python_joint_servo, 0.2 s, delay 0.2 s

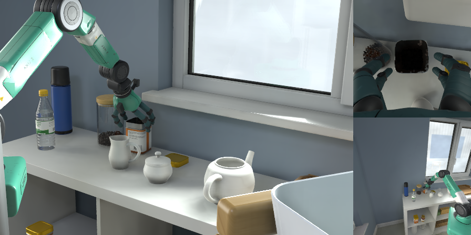R joints 40 46 90 12 12 75, 582 -430 110, 44 -31 -84, -59 -81 0, 93, tips 19 -55 146, 18 54 146, -18 55 146, -18 -55 146. Torso joints 777. Camera -1106 -275 607, 95 -17 -27, -17 -99 2
arm.servo_j([0.705, 0.798, 1.569, 0.203, 0.213, 1.312])
arm.gripper.move(0.093)
arm.move_thumb(0.019, -0.055, 0.146)
arm.move_index(0.018, 0.054, 0.146)
arm.move_middle(-0.018, 0.055, 0.146)
arm.move_ring(-0.018, -0.055, 0.146)
torso.move(0.777)

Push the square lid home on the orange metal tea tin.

arm.servo_j([0.702, 0.841, 1.533, 0.201, 0.206, 1.315])
arm.gripper.move(0.056)
arm.move_thumb(0.019, -0.042, 0.146)
arm.move_index(0.018, 0.040, 0.146)
arm.move_middle(-0.018, 0.040, 0.146)
arm.move_ring(-0.018, -0.042, 0.146)
